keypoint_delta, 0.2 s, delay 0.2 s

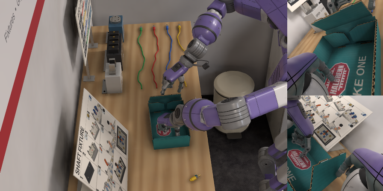R 34 1417 1521, -18 98 -9, -86 -20 -47, 48, tips 15 4 123, 15 90 125, 6 44 74, -10 40 66. L 19 1482 1344, 0 100 0, 70 0 -72, 46, tips 14 -5 123, 15 -90 124, 6 -43 75, -9 -40 66. Base. Camera 1498, -4 68 73, 100 6 0

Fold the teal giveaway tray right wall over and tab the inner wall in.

R494514498478502484488483462t500500500i501503500m500500500r500500500 L501517496490500510511500490t501492500i501507501m500500500r500500500
